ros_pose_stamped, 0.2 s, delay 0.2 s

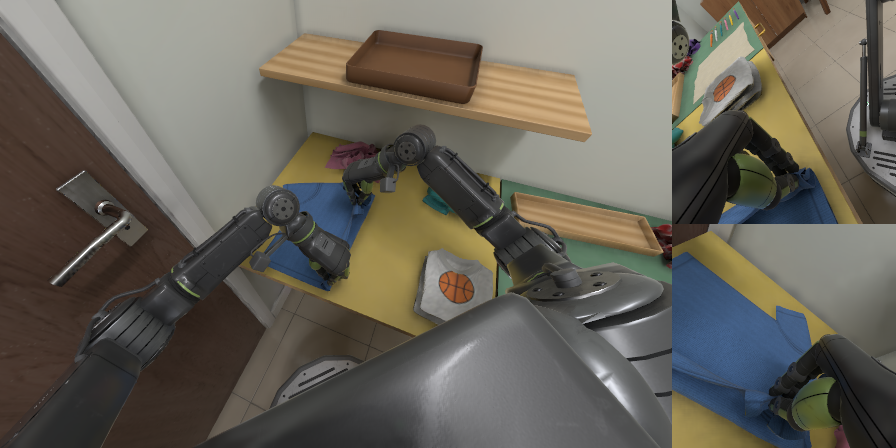R 478 -255 79, 0 0 -100, 74 68 0, 0, tips 15 39 125, 22 50 126, 5 50 126, -12 47 121, -27 48 109. L 315 -112 43, -1 0 -100, 71 70 0, 0, tips 15 -38 124, 21 -50 126, 5 -50 125, -13 -46 122, -28 -49 109. Base. Head -23 54. Camera 89 -31 587, 54 -23 -81, -39 -92 0
right_pose: {position: {x: 0.4785, y: -0.2552, z: 0.0786}, orientation: {x: 0.401, y: 0.916, z: -0.001, w: 0.001}}
right_gripper: {position: 0.0000}
right_thumb: {thumb_x: 0.0145, thumb_y: 0.0388, thumb_z: 0.1248}
right_index: {index_x: 0.0215, index_y: 0.0499, index_z: 0.1256}
right_middle: {middle_x: 0.0050, middle_y: 0.0499, middle_z: 0.1258}
right_ring: {ring_x: -0.0125, ring_y: 0.0469, ring_z: 0.1212}
right_little: {little_x: -0.0272, little_y: 0.0485, little_z: 0.1093}
left_pose: {position: {x: 0.3152, y: -0.1115, z: 0.0426}, orientation: {x: -0.387, y: -0.922, z: 0.000, w: 0.003}}
left_gripper: {position: 0.0000}
left_thumb: {thumb_x: 0.0146, thumb_y: -0.0376, thumb_z: 0.1244}
left_index: {index_x: 0.0214, index_y: -0.0500, index_z: 0.1256}
left_middle: {middle_x: 0.0046, middle_y: -0.0505, middle_z: 0.1250}
left_ring: {ring_x: -0.0125, ring_y: -0.0465, ring_z: 0.1221}
left_little: {little_x: -0.0279, little_y: -0.0491, little_z: 0.1092}
base: {forward: 0.0000, left: 0.0000, turn_left: 0.000}
head: {pan: -0.404, tilt: 0.944}

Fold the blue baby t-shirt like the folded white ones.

right_pose: {position: {x: 0.4877, y: -0.2465, z: 0.0609}, orientation: {x: 0.402, y: 0.916, z: -0.001, w: 0.002}}
right_thumb: {thumb_x: 0.0188, thumb_y: 0.0733, thumb_z: 0.1073}
right_index: {index_x: 0.0190, index_y: 0.0297, index_z: 0.1157}
right_middle: {middle_x: 0.0050, middle_y: 0.0395, middle_z: 0.1206}
right_ring: {ring_x: -0.0125, ring_y: 0.0467, ring_z: 0.1211}
right_little: {little_x: -0.0271, little_y: 0.0484, little_z: 0.1093}
left_pose: {position: {x: 0.3162, y: -0.1096, z: 0.0358}, orientation: {x: -0.387, y: -0.922, z: 0.000, w: 0.003}}
left_thumb: {thumb_x: 0.0195, thumb_y: -0.0710, thumb_z: 0.1077}
left_index: {index_x: 0.0186, index_y: -0.0292, index_z: 0.1153}
left_middle: {middle_x: 0.0049, middle_y: -0.0418, middle_z: 0.1202}
left_ring: {ring_x: -0.0125, ring_y: -0.0464, ring_z: 0.1221}
left_little: {little_x: -0.0278, little_y: -0.0491, little_z: 0.1092}
